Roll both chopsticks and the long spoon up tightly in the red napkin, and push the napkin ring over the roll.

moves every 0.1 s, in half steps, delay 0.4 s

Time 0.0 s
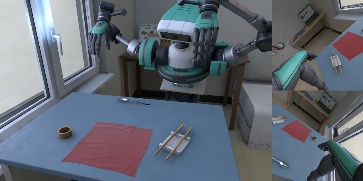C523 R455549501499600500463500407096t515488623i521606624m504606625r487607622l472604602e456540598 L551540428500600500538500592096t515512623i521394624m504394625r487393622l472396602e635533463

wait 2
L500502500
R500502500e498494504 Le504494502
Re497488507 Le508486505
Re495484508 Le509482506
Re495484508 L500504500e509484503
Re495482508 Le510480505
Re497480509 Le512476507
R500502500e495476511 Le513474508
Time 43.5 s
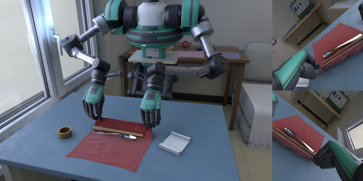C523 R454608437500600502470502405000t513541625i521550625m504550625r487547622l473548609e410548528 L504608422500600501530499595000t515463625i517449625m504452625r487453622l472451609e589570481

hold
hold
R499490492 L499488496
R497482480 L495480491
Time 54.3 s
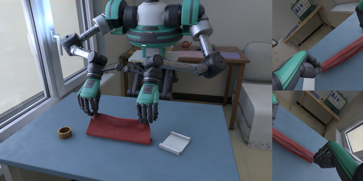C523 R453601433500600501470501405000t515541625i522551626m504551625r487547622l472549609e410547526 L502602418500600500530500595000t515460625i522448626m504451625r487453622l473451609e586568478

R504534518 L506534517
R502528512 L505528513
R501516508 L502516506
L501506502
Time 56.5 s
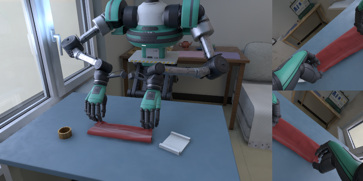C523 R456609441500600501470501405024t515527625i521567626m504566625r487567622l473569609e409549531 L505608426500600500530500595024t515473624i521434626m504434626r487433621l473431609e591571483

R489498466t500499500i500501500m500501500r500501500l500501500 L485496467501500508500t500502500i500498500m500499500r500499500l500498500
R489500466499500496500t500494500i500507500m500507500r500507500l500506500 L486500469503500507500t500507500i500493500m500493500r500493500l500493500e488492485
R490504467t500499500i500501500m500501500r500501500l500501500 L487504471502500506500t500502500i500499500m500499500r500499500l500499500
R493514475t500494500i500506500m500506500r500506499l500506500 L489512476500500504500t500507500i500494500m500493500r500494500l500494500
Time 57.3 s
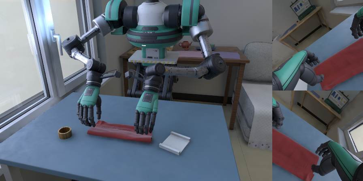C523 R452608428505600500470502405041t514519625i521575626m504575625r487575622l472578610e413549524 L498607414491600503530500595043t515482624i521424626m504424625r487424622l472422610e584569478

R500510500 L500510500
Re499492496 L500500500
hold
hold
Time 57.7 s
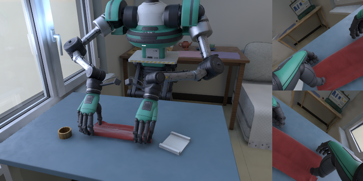C523 R452615427505600500470501404061t515509625i521585626m504585625r487586622l472589609e415552524 L498615413490599503530500595062t515491624i521415626m504415625r487414622l473414609e584571480

hold
R500502500 L500502500
R500504500
R500504500 L498504501
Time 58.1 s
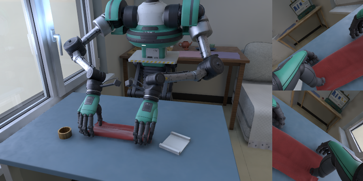C523 R452615427505600499470501405062t515508625i521585626m504585625r487586622l472589609e414551524 L498615413490599503530500595062t515492624i521414626m504414625r487414622l472412610e584571480

R501504502 L498504501
hold
hold
hold
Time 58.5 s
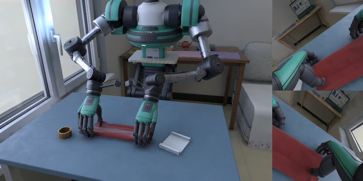C523 R452616427505600499470501405062t515508625i521585626m504585625r487586622l472589609e415551524 L498616413490599503530500595062t515492624i521414626m504414625r487414622l472412610e583571480

Rt500505500i500496500m500495500r500495500l500497500 Lt500494500i500504500m500505500r500505500l500504500
R500502500
Li500504500r500505500
Rt499504500i500496500m500495500r500495500l500497499 Lt500496500i500505500m500505500r500505500l500503499
Ri500495500m500495500r500495500l500496500 Lt500496500i500505500m500505500r500505500l500504500
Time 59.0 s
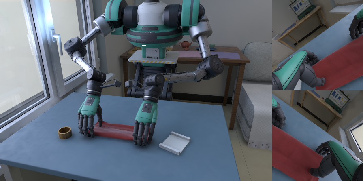C523 R452616427505600499470500404061t515509625i521584626m504585625r487586622l472588610e415551524 L498616413490599503530501595061t515491624i521415626m504415625r487415622l472413610e583571480

Rt500504500i500495500m500495500r500495500l500496500 Lt500496500i500505500m500505500r500505500l500504500
Rt500504500i500494500m500495501r500494500l500495500 Lt500496500i500506500m500505500r500505500l500505500
Rt500504500i500494500r500494500 L500502500t500496500i500506500m500505500r500505500
Rt500504500i500493500m500495500r500494500l500496500 Lt500496500i500506500m500505500r500505500l500504500
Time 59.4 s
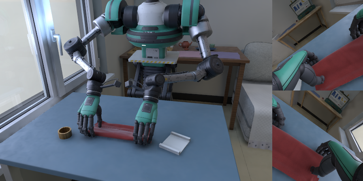C523 R452616427505600499470500404050t515514625i521579626m504580625r487579622l473583609e415551524 L498616413490599503530501595049t515485624i521421626m504420625r487421622l472419609e583571480

R501504502t500504500i500493500m500494500r500494500l500495500 Lt500496500i500506500m500505500r500505500l500505500
Rt500505500i500493500m500494500r500494500l500495500 Lt500496500i500506500m500505500r500505500l500505500
Rt500505500i500493500m500495500r500494500l500495500 L500504500t500496500i500506500m500504500r500505500l500505500
Rt500505500i500493500m500495500r500494500l500495500 Lt500496500i500507500m500504501r500505500l500505500
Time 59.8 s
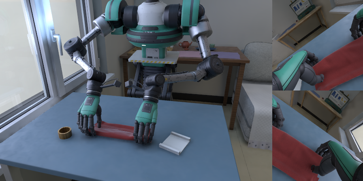C523 R452616427505600499470500404040t515519625i521571626m504576626r487572622l472578609e415551524 L498616413490599503530501595038t515480624i521428626m504426625r487428622l472424609e583571480

Rt500505500i500493500m500495500r500494500l500495500 L501502502t500495500i500507500m500504501r500505500l500505500
R500504500t500506499i500492499m500495500r500494500l500495500 Lt500495500i500507499m500505500r500505500l500505500
Rt500507499i500491499m500495500r500494500l500495500 Lt500495500i500508499m500506500r500505500l500505500
Rt500503499i500495499m500495500r500494499l500495500 L500504500t500494500i500508499m500506500r500505500l500505500
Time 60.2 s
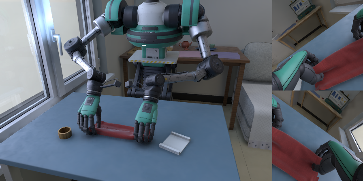C523 R452616427505600499470500404029t515524625i521564626m504571625r487565622l472572609e415551524 L498616413490599503530501595029t515477625i521435626m504430625r487434622l472430609e583571480

R500504500502500499500m500495500r500494499l500495500 Lt499493500m500505500r500505500l500505500
Rm500495500r500494500l500494500 Lt499493500i500506500m500505500r500505500l501505500
Rm500495500r500495500l500495500 Lt499492499i500506500m500505500r500505500l501506500
Rm500495500r500495500l500494500 Lt500497499i500507499m500505500r500506500l500505500
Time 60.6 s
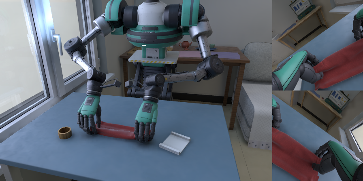C523 R452616427505600499470500405024t515524625i522561627m504565625r487557622l472565609e415551524 L498616414490599503530501595019t516473625i521442626m504436625r487440622l472436609e583571480

Rm500494500r500495500l500494500 L499502498i500508498m500505500r500506500l500505500
R501504502m500494500l501494500 Lm500505500r500506500l500505500
Rm500493499l501494500 L500502500i499503499m500505500r500505500l500505500
R501504502m500493499l501494500 Lm500505500l500506500
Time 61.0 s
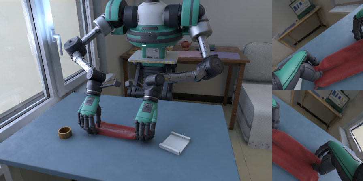C523 R452616427505600499470501405022t515523625i521560627m504560626r487551622l472559609e415551524 L498616414490599503530500595011t515470625i522446627m504442625r487446622l473443609e583571480

Rm500494499 Lm500505500
R501504502t501511498i500494498m501495498r500503500l500501500 L500504500m500506500
Rt501513498i499493498r500502500l500502500 Lt500489498i500505498m500502499
Rt501513498m501495497 L501504502t501482495i499509496m500503497
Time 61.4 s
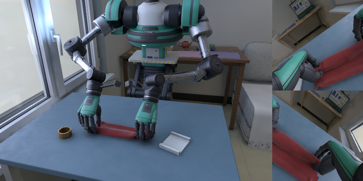C523 R452616427505600499470501404020t515523625i521558626m503558627r487547622l473551610e415551524 L498616413490599503530500595007t515471625i521449626m504448626r487452622l472449609e583571480

Rt501512498m500494497 Lt502477493i499511495m500504496
R500504500t501513497i500496499m500493497l500499500 Lt501483496i499508497m500503498
Rt501514497 Lt501489497i500505498m500501500
Ri500495498m501493497r500499500
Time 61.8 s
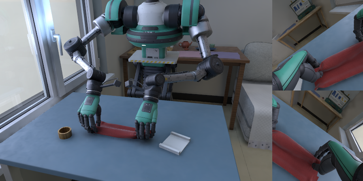C523 R452616427505600499470501404015t515525624i521554625m504558627r487549622l473551610e415551524 L498615413490599503530501595004t515470625i521451625m504450625r487453622l472452609e583571480

Rt500509498i500497499m501494498
Lt500490498i499507498
hold
Rm500493497
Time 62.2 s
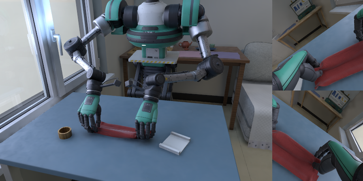C523 R452615427505600499470501405012t515528624i521553625m503558627r487549622l473551610e415551524 L498615413490599502530501595002t516468625i521451625m504452624r487453622l472452609e583571480

hold
hold
R503484501491500504500 L498482501492500501500
R503462501481500505500 L498460501482500504500
